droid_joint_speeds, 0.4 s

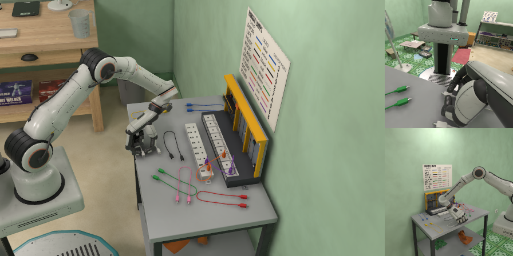R joints -20 52 83 -145 -110 77, 486 106 804, -9 -47 -88, -98 20 -1, 0, tips 25 51 154, 26 79 156, 9 62 97, -14 57 87, -29 56 78. Torso joints 510. Base. Camera 66 -1074 2033, 37 66 -65, 89 -45 4

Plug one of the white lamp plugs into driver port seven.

[0.25, -0.17, 0.07, 0.30, 0.06, -0.20, 1.00, 0.002, 0.008, -0.004, 0.001, -0.006, -0.004, 0.000, 0.003, -0.015, -0.002, 0.004, -0.013, -0.004, 0.005, -0.011, 0.000, 0.000, 0.000, 0.000]
